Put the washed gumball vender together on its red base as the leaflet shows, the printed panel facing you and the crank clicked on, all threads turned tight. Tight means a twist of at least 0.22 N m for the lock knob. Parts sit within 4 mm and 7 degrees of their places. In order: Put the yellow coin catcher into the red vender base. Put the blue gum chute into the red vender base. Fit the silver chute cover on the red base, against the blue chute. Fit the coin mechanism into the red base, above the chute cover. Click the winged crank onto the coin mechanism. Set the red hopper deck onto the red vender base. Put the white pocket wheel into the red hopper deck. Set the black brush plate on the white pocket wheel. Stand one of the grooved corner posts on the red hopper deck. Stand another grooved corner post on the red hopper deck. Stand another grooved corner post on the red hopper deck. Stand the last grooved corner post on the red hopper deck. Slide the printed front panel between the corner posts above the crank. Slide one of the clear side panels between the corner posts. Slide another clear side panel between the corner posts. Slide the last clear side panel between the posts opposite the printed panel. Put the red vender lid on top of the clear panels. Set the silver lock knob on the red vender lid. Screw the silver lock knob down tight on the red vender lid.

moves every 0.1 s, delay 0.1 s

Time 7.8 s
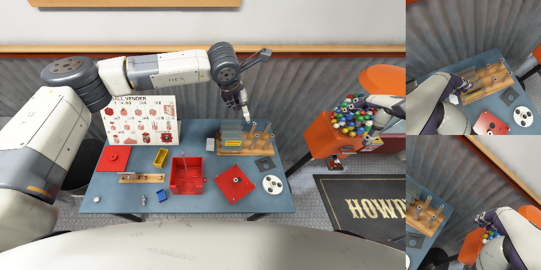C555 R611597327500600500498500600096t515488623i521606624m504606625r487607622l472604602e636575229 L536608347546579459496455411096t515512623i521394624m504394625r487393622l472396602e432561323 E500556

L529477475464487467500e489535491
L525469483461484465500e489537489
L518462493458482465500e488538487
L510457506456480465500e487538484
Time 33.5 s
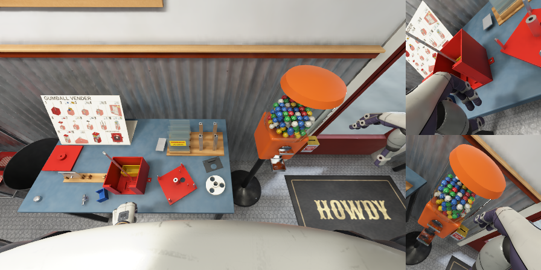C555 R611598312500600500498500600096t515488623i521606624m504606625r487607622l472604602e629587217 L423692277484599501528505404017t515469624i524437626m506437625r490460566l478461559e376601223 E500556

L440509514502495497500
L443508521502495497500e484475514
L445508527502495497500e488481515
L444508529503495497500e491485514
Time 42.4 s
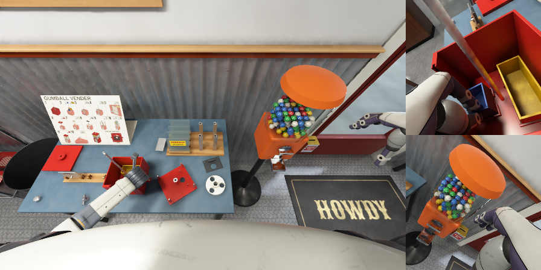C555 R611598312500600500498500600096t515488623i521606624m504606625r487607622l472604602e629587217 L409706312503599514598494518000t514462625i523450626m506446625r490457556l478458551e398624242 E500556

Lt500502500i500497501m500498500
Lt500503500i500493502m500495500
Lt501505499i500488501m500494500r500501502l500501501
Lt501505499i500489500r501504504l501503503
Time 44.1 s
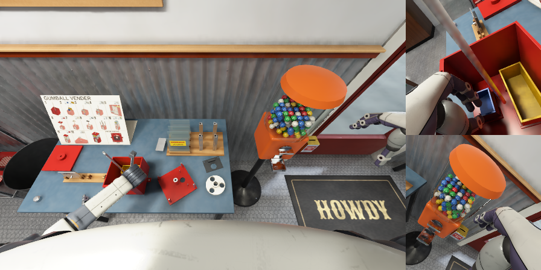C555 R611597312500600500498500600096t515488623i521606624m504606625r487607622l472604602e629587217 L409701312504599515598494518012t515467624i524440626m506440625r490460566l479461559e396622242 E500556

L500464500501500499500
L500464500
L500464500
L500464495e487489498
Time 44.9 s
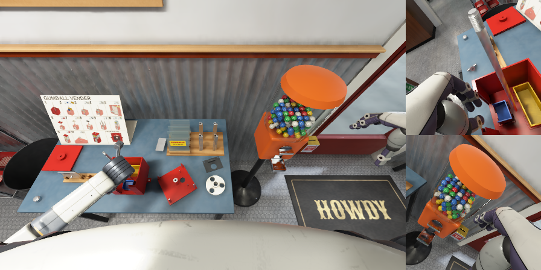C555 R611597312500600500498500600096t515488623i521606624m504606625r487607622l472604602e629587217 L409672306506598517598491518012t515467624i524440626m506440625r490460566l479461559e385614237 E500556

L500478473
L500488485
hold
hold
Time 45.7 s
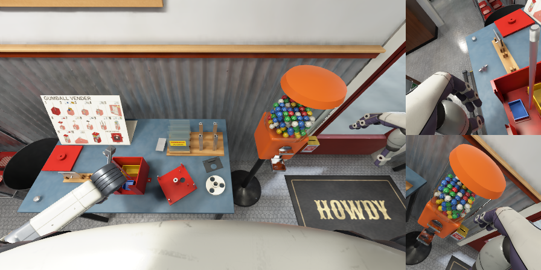C555 R611598312500600500498500600096t515488623i521606624m504606625r487607622l472604602e629587217 L409664297506598516598491518012t515467624i524440626m506440625r490460566l479461559e380608231 E500556

B500520500
B500532500
B500542500
B500551500
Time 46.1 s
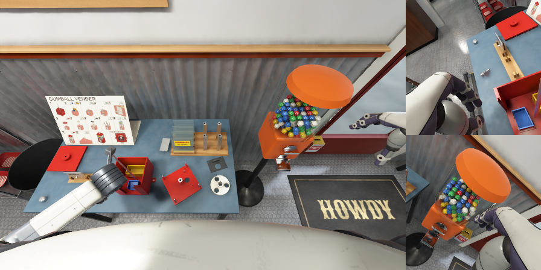C555 R611598312499600500498500600096t515488623i521606624m504606625r487607622l472604602e630587217 L408664297505599516598492518012t515467624i524440626m506440625r490460566l479461559e380608230 E500556

B500558500
B501564500
B501568500
B500572500
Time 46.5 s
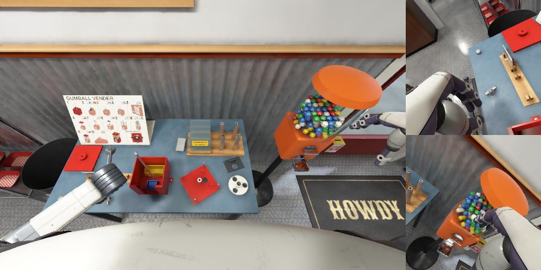C555 R611598312500600500498500600096t515488623i521606624m504606625r487607622l472604602e633587217 L409664297506598516598491518012t515467624i524440626m506440625r490460566l479461559e383608231 E500556

B500572500
B501572500
B501569500
B500564500
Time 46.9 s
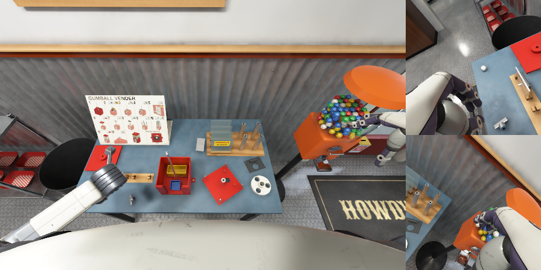C555 R611597312500600500498500600096t515488623i521606624m504606625r487607622l472604602e633587217 L409665297506598516598491518012t515467624i524440626m506440625r490460566l479461559e384608231 E500556

B500558500
B500550500
B500543500
B501533500
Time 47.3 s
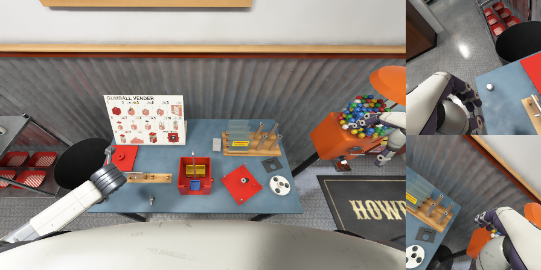C555 R611597312500600500498500600096t515488623i521606624m504606625r487607622l472604602e632587217 L409665297506598516598491518012t515467624i524440626m506440625r490460566l479461559e383608231 E500556

B501522500
B500511500
hold
hold
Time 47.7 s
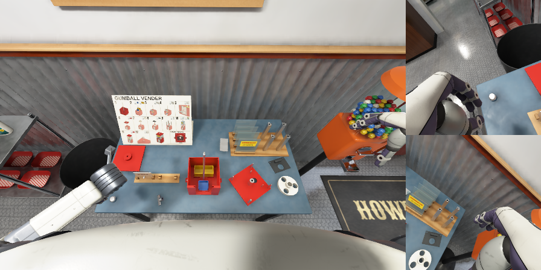C556 R612597312500600500498500600096t515488623i521606624m504606625r487607622l472604602e631587217 L410665297506598516598491518012t515467624i524440626m506440625r490460566l479461559e381608230 E500556

hold
hold
hold
hold
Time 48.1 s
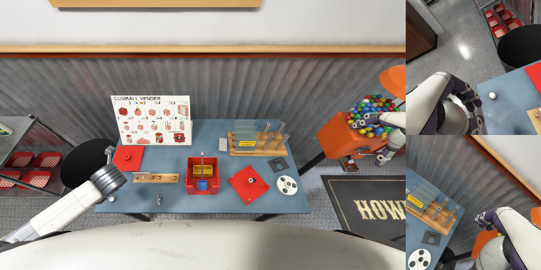C555 R611598312500600500498500600096t515488623i521606624m504606625r487607622l472604602e629587217 L409664297506598516598491518012t515467624i524440626m506440625r490460566l479461559e379608231 E500556

hold
hold
hold
hold
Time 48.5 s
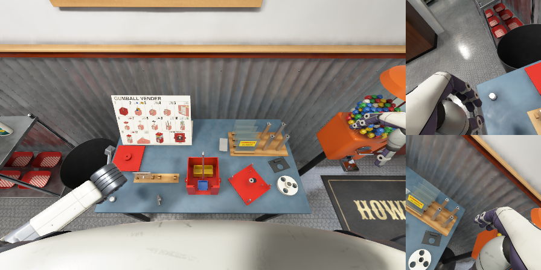C555 R611598312500600500498500600096t515488623i521606624m504606625r487607622l472604602e629587217 L409664297506598516598491518012t515467624i524440626m506440625r490460566l479461559e380608231 E500556

Ri501500500r500487501l500497502
Ri502500500m501500500r500460494l502476507
Ri502500500m502500500r502439468l506444494
Rm502500500r503450451l507440465
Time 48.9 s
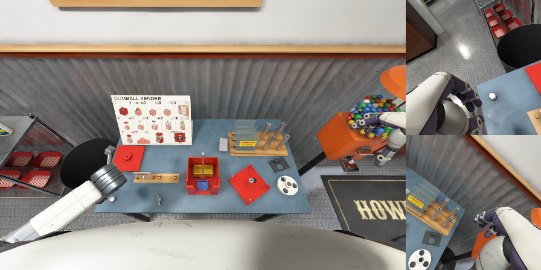C555 R611597312500600500498500600096t515488623i523605624m505606625r487577620l473588608e630587217 L409665297506598516598491518012t515467624i524440626m506440625r490460566l479461559e380608230 E500556

Rr502476457l504463454
Rr501495479l501491465
hold
Rr500500495l501501495
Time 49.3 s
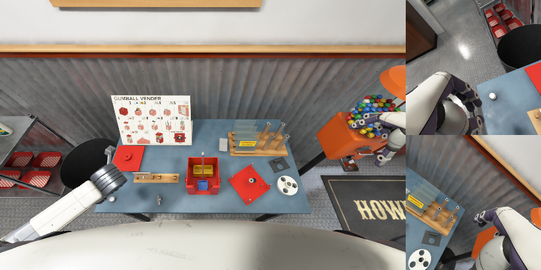C555 R611598312500600500498500600096t515488623i523606624m506606625r490539571l478538562e629587217 L409664297506598516598491518012t515467624i524440626m506440625r490460566l479461559e380608230 E500556

R495505504500498500500r500501495
R488513508500496500500
R477524516500494500500
R469533522500492500500
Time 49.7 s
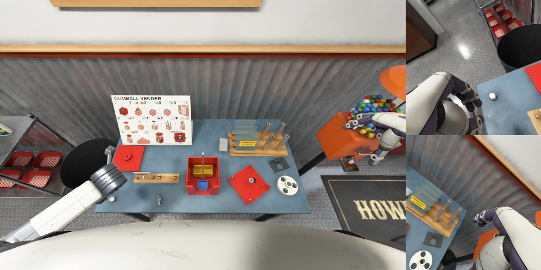C555 R608601314500600500495500600096t515488623i523606624m506606625r490540566l479539560e630586218 L409664297506598516598491518012t515467624i524440626m506440625r490460566l479461559e380608231 E500556

R462539527500489500500
R461541528500489500500
R463539526501489500500
R466536524501490501500e516466537
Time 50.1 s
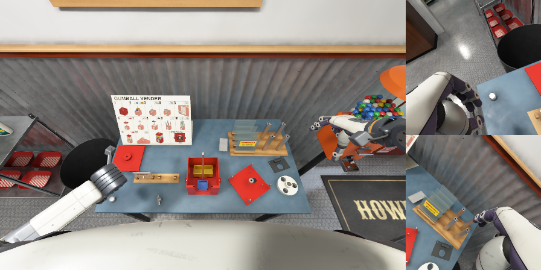C555 R596613323500600499483501599096t515488623i523606624m506606625r490540566l479539560e634581226 L409664297506598516598491518012t515467624i524440626m506440625r490460566l479461559e380608231 E500556

R469532521501491501500e516452544
R476525516501494501500e512454540
R485518511501496500500e503483527
R488514510501497500500e497517513
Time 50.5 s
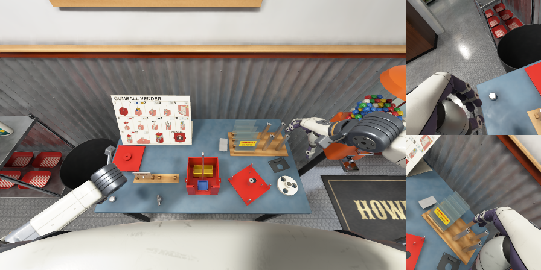C555 R583627331500600500471500596096t515488623i523606624m506606625r490540566l479539560e640565241 L409665297506599516598491518012t515467624i524440626m506440625r490460566l479461559e380608230 E500556

R487514509500496500500
R486514509500496500500
R484518511500495501500
R476527518500493500500
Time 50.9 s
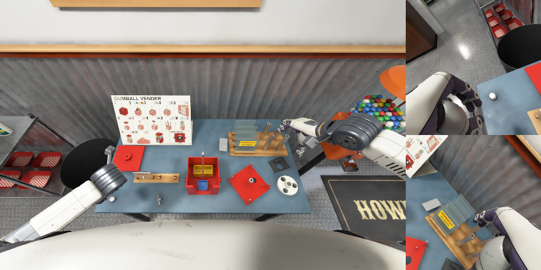C555 R578632335500600500467500594096t515488623i523606624m506606625r490540566l479539560e637575246 L409664297506598516598491518012t515467624i524440626m506440625r490460566l479461559e380608231 E500556

R466536524500490500500
R459541528500489500500
R459538530501490500500
R459530532501495500500
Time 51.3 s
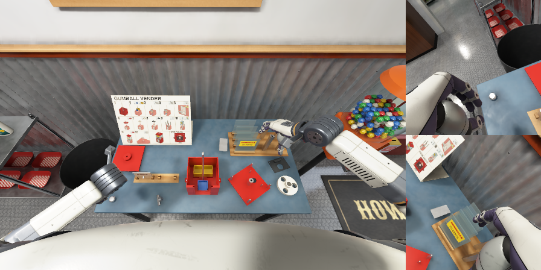C555 R566645343500600499455501589096t515488623i523606624m506606625r490540566l479539560e627595254 L409664297506599516598491518012t515467624i524440626m506440625r490460566l479461559e380608230 E500556

R458520536501501500500
R458509540500507500500
R457504543500510500500
R455503545501512500500
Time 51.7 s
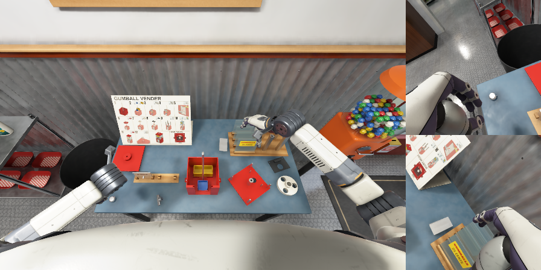C555 R549653357500600499457501590096t515488623i523606624m506606625r490540566l479539560e611610268 L409664297506598516598491518012t515467624i524440626m506440625r490460566l479461559e380608231 E500556

R456509543501514500500
R460520539501515500500
R468532532501515499500
R477547523501515499500
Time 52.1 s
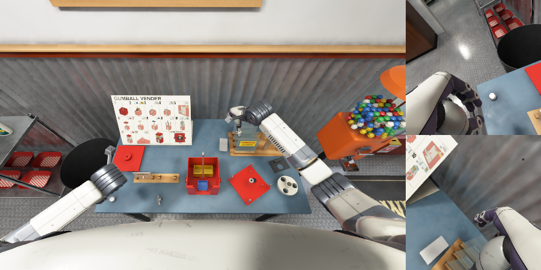C555 R533658373499600499474500596096t515488623i523606624m506606625r490540566l479539560e591617282 L409665297506599516598491518012t515467624i524440626m506440625r490460566l479461559e380608230 E500556

R487556514501515500500
R495562506501514500500
R499564502501513500500
R501565499500513500500
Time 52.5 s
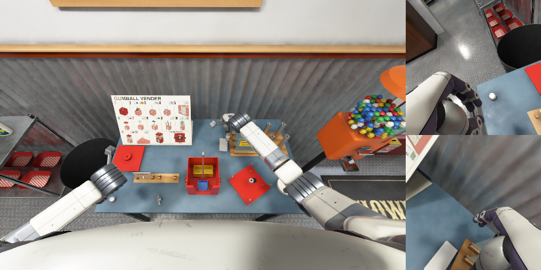C555 R527678379500600500492500600096t515488623i523606624m506606625r490540566l479539560e575622284 L409664297506598516598491518012t515467624i524440626m506440625r490460566l479461559e380608230 E500556

R502561499500512500500
R502550499501510500500
R502536499501507500500
R503520499
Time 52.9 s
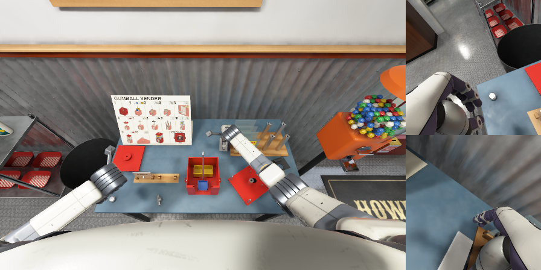C555 R527698379500600499505501600096t515488623i523606624m506606625r490540566l479539560e563625284 L409664297506598516598491518012t515467624i524440626m506440625r490460566l479461559e380608230 E500556

hold
hold
hold
hold
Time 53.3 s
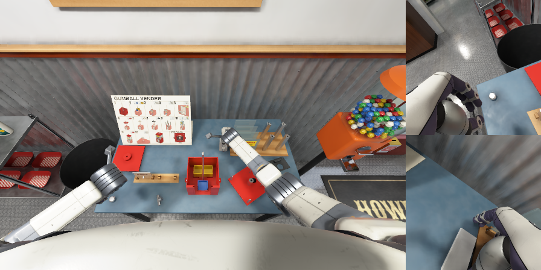C555 R528703379500600500508500600096t515488623i523606624m506606625r490540566l479539560e560624284 L409664297506598516598491518012t515467624i524440626m506440625r490460566l479461559e380608231 E500556

hold
hold
R500501500
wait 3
Li500499500
Lt500507501i500491502m500505496
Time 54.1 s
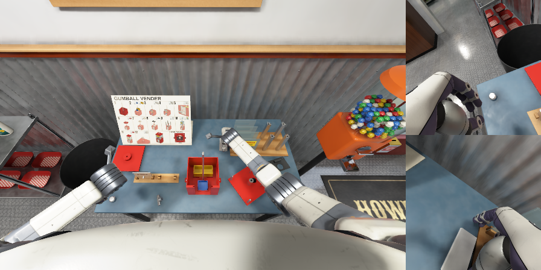C555 R528703378500600500508500600096t515488623i523606624m506606625r490540566l479539560e560624284 L409664297506598516598491518012t515467624i524440626m506440625r490460566l479461559e380608230 E500556

Lt499522503i498475503m499516482
Lt500536501i494464500m499518463
Lt500537497i494466496m500509460
Li494480495m501500470
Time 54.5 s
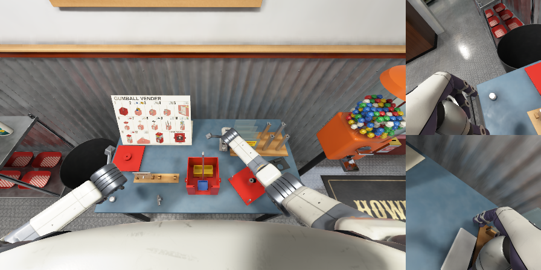C555 R528703378500600500508500600096t515488623i523606624m506606625r490540566l479539560e560624284 L409664297506598516598491518046t515494627i520408628m505458596r490460566l479461559e380608230 E500556

Lt500512497m501498486
Li498497499
hold
hold
R499505500
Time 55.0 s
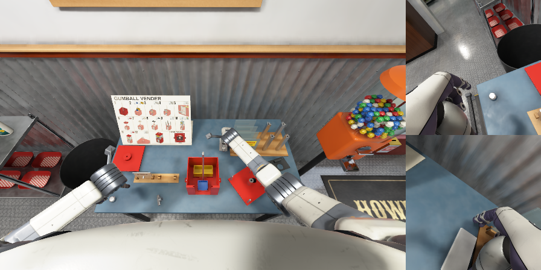C555 R528703378500600500508500600096t515488623i523606624m506606625r490540566l479539560e560624284 L409664297506598516598491518072t515512623i516394624m506456575r490460566l479461559e380608230 E500556

R499511500
R498518499
R499520499
R500518499
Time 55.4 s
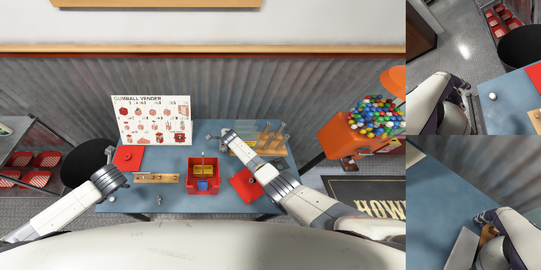C555 R527707379500600500508500600096t515488623i523606624m506606625r490540566l479539560e558624286 L409664297506598516598491518072t515512623i515394624m506456575r490460566l479461559e380608231 E500556

R500513501
R500507501
R500503500
hold
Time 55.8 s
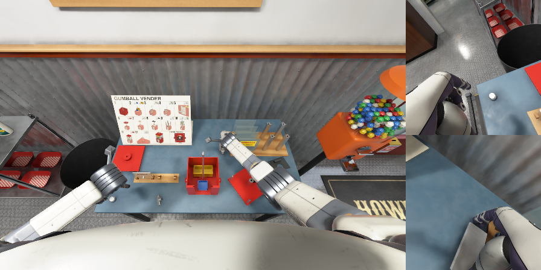C555 R527712378500600500508500600096t515488623i523606624m506606625r490540566l479539560e554622288 L409664297506598516598491518072t515512623i515394624m506456575r490460566l479461559e380608230 E500556

Rt500505501i500493501m500495500
Ri500492501
Rt500506501i501493501m500495500
Rt500506500i501495500m500495500
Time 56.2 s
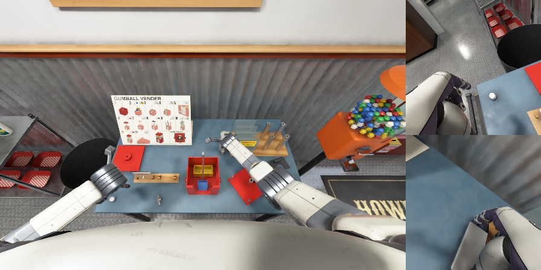C555 R527712378500600500508500600093t515492624i523598625m506602625r490540566l479539560e554622288 L409664297506598516598491518072t515512623i515394624m506456575r490460566l479461559e380608231 E500556

Rt500506500i500495500m500495500
Rt500501500i500501500m500495500
Rm500495500
Rt500504501i500498500m500499500
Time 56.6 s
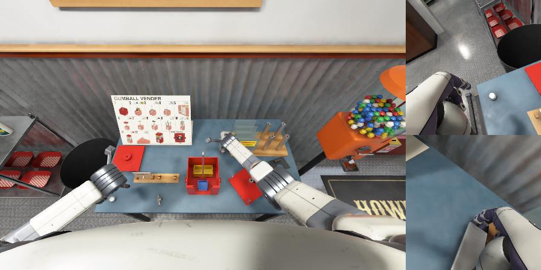C555 R527712378500600500508500600087t515495624i524597625m506597625r490540566l479539560e554622288 L409664297506598516598491518072t515512623i515394624m506456575r490460566l479461559e380608230 E500556

Rt500511501i500494500m500498500r500500499l500500499
Rt500516501i499492500m500496500r500500497l500500497
R500499500t500517501i499492501m500493500 Lt500495501i499506502
R500494500r500500497l501500497 L501499500498504500500t500489501i499512502
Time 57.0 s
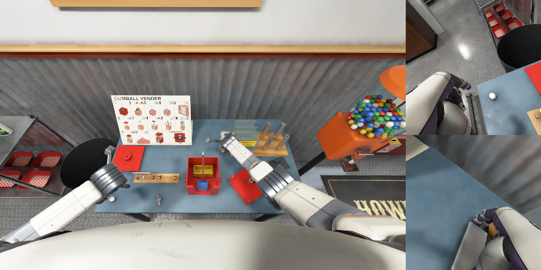C555 R527712378500600500508500600084t515498624i524596625m506597625r490540564l479539558e554622288 L409664297506598516598491518072t515512623i515394624m506456575r490460566l479461559e380608230 E500556

R499487500499501500500r500500497l501501497 L503499499496508500500t500485501i500511501
R496480499497503501500i500491501r500500497e510502497 L505499499494513500500t500487500i500511500
R493477497493506502500 L507500499492516499500t500488500i500510500
R490476495488509503500t501515501r500500497l500500498 L507500500491518499500t500494500i500512500
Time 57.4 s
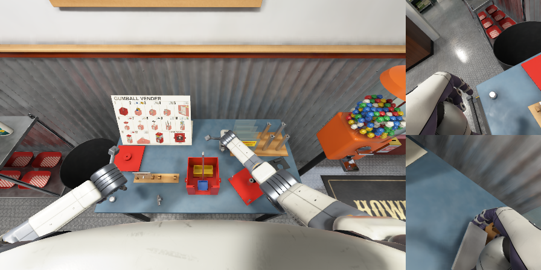C555 R527707378499600497511503599084t515498624i524596625m506597625r490540561l479540554e556623287 L410664297507599510599492507047t515495624i515409625m506456575r490460566l479461559e379607232 E500556

R486477495485512503500 L507500500491519499500t500494500i500504500
R484477495483513504500 L508500499491520499500t500496500i500504500
R483478494483513504500r500501498l500501498 L508500499491520499500i500502500m500500499
R484477494483513504500 L508500499491519499500t501493500i501508500m500500497r500500498l500499498
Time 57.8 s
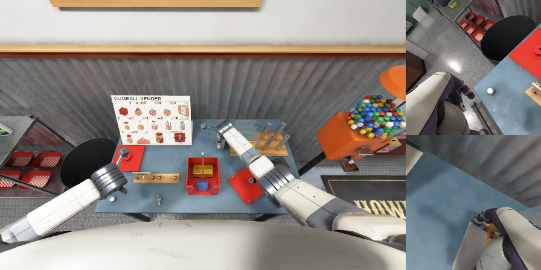C555 R521699375493597479525522594084t515498624i524596625m506597625r490540558l479540553e554621289 L414664296509599495598490482036t515488624i515418626m506456575r490460566l479461559e376604235 E500556

R485478493483513504500e490483522 L508500499491519499500t500499500i500502500m500500499r499500500l500499500
R486478493483513504500i499491501r499501499l500501499e495479525 L509500498491519499500t500493499i500507499m500500499r500500499l500500499
R488480493482514504500e497477526 L508500499491520500500t500502500i500497500m500500502r500500501l500500501
R489480494482514504500e494475525 L509500499491520500500i500497500
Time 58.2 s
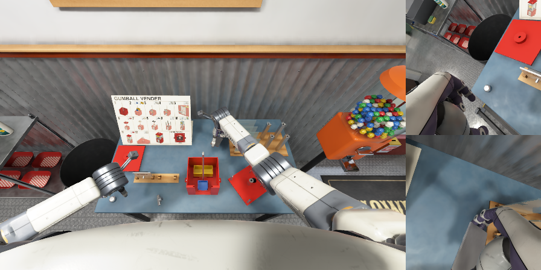C555 R515690371483590460539543581084t515498624i524596625m506597625r490541557l478541551e550616297 L417664295507598481590485460028t515483624i515424625m506456573r490460565l478461559e375603238 E500556

R491481493482514504500r500502499e494475524 L509500499490520499500
R493482493483513504500e495474522 L509500499490519499500
R495482492483513505500e496475520 L508501499491519499500
R498481491484513506500e501482514 L509501498491519499500
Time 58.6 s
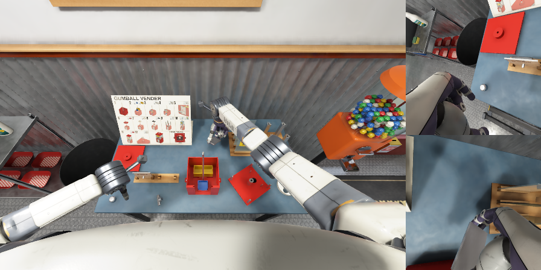C555 R511682368469578445549562561084t515498624i524596625m506597625r490543556l478542550e548606305 L420664294501595468577478440033t515486624i515420625m506456574r490460566l478460559e374602242 E500556

R501481489485513508500e509492506 L509500498491519499500
R506481487486514510500 L510500498491519499500
R509481486487514511500 L510500499491520500500
R515482484487514512500 L510501498491520500500
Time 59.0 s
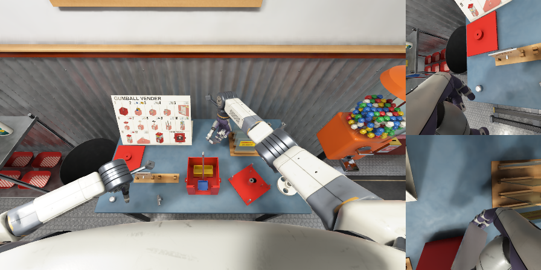C555 R511674363451562439550577538084t515498624i524596625m506597625r490543556l478542550e551603309 L423664293493590457559469425033t515486624i515420625m506456574r490460566l478460559e375601245 E500556

R518484484488514512500 L510501498490520499500
R521486484488513512500 L509501498490519499500
R520487484488513512500e531509488 L510500499491519499500
R516489487490511510500e529504491 L510500499491519499500
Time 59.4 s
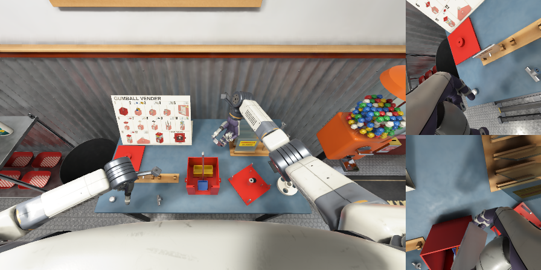C555 R517668357432543441542589516084t515498624i524596625m506597625r490543556l478542550e562608304 L426664292481584449538459417033t515486624i515420625m506456574r490460566l478460559e376603249 E500556

R512492490492508507500e524501494 L510501499491519499500
R507495494495504504500 L510501499491519499500
L510501499491519500500
L510501499491520500500
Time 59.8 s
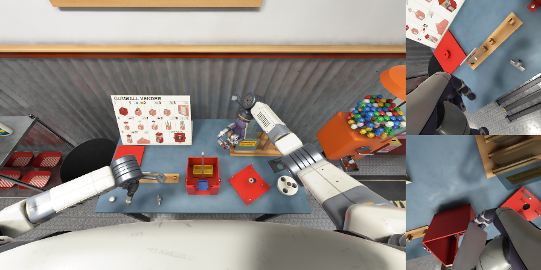C555 R521664354423532444536593504084t515498624i524596625m506597625r490543556l478542550e571610301 L429664292468578446516448416033t515486624i515420625m506456574r490460566l478460559e377604253 E500556

L511501499490520499500
L511501498490519499500
L511500499491519499500
L511500499491519499500e507502515
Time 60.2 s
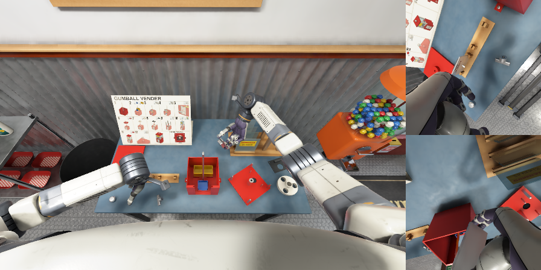C555 R521664354423532444536593504084t515498624i524596625m506597625r490543556l478542550e571610301 L433664291456572446496439421033t515486624i515420625m506456574r490460566l478460559e381606258 E500556

L511500499491519499500
L511501499491519499500
L512501499491519500500
L514501500492519501500
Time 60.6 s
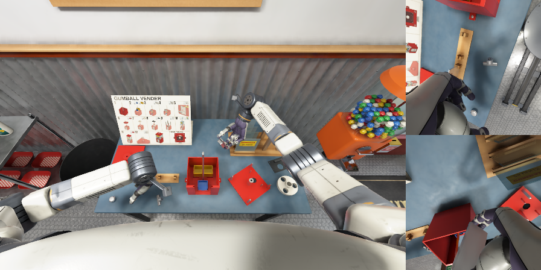C555 R521664354423532444536593504084t515498624i524596625m506597625r490543556l478542550e571610301 L437664291442566452474429434033t515486624i515420625m506456574r490460566l478460559e383607263 E500556

L517500500495520502500
L521500500498520504500
L525501500501520506500
L528501501502520507500
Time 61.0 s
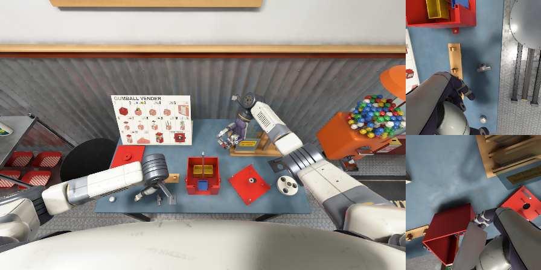C555 R521664354423532444536593504084t515498624i524596625m506597625r490543556l478542550e571610301 L443664292429561465461424447033t515486624i515420625m506456574r490460566l478460559e389610269 E500556

L528501502503520507500
L529500503503520507500
L530501504503520507500e533507522
L531501505503520507500e534500530
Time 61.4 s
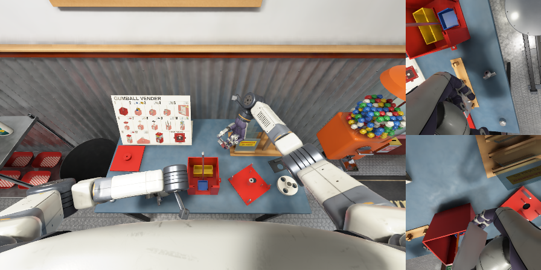C555 R521664354423532444536593504084t515498624i524596625m506597625r490543556l478542550e571610301 L452664293418555485456422454033t515486624i515420625m506456574r490460566l478460559e401615276 E500556

L531501506503520507500e535493537
L529501507503520507500e535489537
L529501507503520507500e537490532
L530501506503520507500e537492525
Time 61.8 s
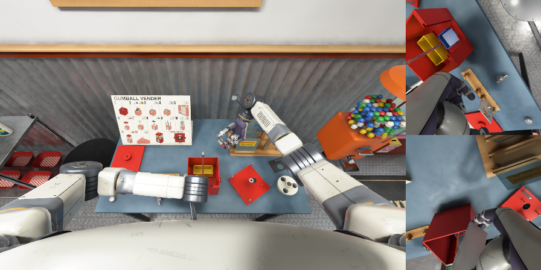C555 R521664354423532444536593504084t515498624i524596625m506597625r490543556l478542550e571610301 L465665297412545513453419465033t515486624i515420625m506456574r490460566l478460559e414614289 E500556

L530501505503520507500e537495519
L530501506503520507500
L529501506503520507500
L529501507503520507500
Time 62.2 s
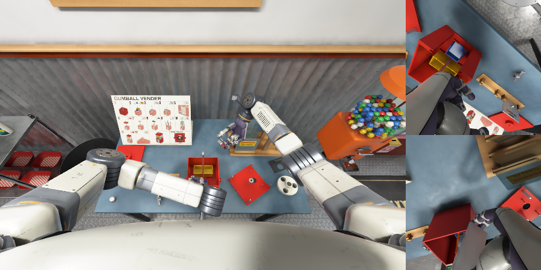C555 R521664354423532444536593504084t515498624i524596625m506597625r490543556l478542550e571610301 L477665301415536538453416474033t515486624i515420625m506456574r490460566l478460559e428612297 E500556

L528501506502520507500
L527501507502520507500
L526501507503520507500
L525501508503521507500
